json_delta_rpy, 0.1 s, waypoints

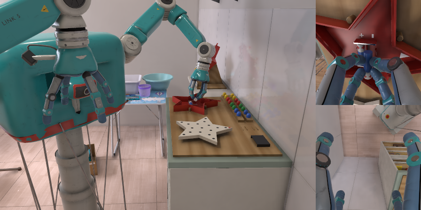R 393 -146 247, 0 0 -100, 1 100 0, 126, tips 0 -73 123, 72 0 123, 0 72 123, -72 0 123. L 212 525 55, -4 -27 -96, 6 96 -27, 14, tips 0 12 123, 15 0 123, 0 -16 123, -13 0 123. Base. Camera 845 -389 436, -65 68 -36, 73 69 -2

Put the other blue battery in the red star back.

{"right": {"position": {"x": 0.9, "y": 0.2, "z": -0.3}, "rotation": {"roll": 0.0, "pitch": 0.0, "yaw": 0.5}}, "left": {"position": {"x": -0.6, "y": 1.4, "z": -10.5}, "rotation": {"roll": 0.7, "pitch": 0.3, "yaw": -0.2}, "grip": 0.00, "thumb": {"thumb_x": 0.0, "thumb_y": -10.1, "thumb_z": -5.0}, "index": {"index_x": -15.9, "index_y": 0.0, "index_z": -8.9}, "middle": {"middle_x": 0.0, "middle_y": 16.1, "middle_z": -8.0}, "ring": {"ring_x": 13.1, "ring_y": 0.0, "ring_z": -7.3}}, "base": {"forward": -0.2, "left": 0.0, "turn_left": 0.1}}
